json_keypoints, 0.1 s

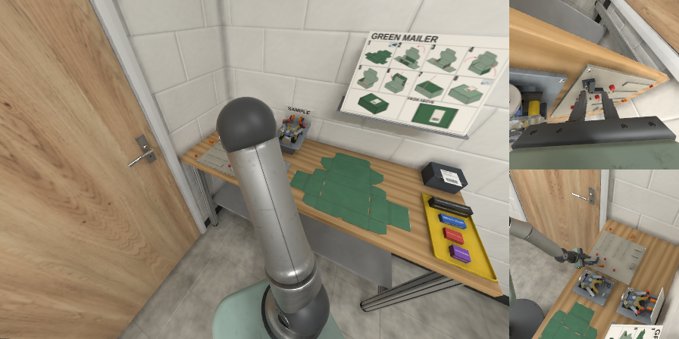R 620 -34 40, 71 0 -71, 21 96 21, 27. Base. Head -21 44. Camera 9 121 627, 67 -26 -69, -36 -93 0
{"arm": {"points": [534.7, -33.7, 124.9, 615.0, -56.1, 35.5, 624.7, -11.1, 45.2]}, "base": [0.0, 0.0, 0.000], "head": [-0.365, 0.767]}

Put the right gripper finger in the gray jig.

{"arm": {"points": [541.2, -53.8, 133.3, 625.5, -57.5, 44.9, 627.4, -12.2, 57.3]}, "head": [-0.362, 0.765]}
